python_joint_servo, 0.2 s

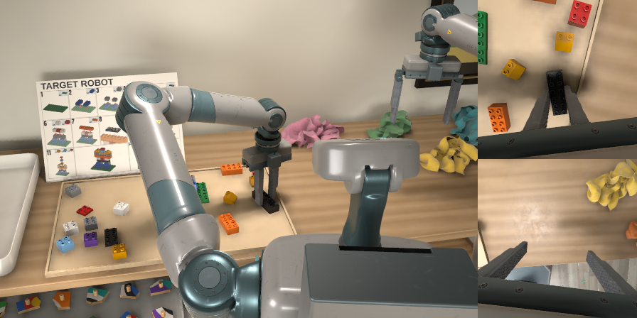R joints 134 29 -121 72 -53 97 -146, 654 -261 259, 0 0 -100, 0 -100 0, 128. L joints 119 29 -118 102 113 -73 96, 593 139 28, 0 0 -100, 53 -85 0, 30. Torso joints 447. Base. Camera -571 167 859, 85 3 -52, 4 -100 1
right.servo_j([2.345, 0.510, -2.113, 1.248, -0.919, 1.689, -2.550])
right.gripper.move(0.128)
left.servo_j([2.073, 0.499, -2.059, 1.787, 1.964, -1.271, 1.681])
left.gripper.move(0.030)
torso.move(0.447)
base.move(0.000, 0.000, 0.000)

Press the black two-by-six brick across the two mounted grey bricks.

right.servo_j([2.345, 0.510, -2.113, 1.249, -0.919, 1.689, -2.549])
left.servo_j([2.105, 0.511, -2.050, 1.771, 1.997, -1.306, 1.703])
left.gripper.move(0.000)
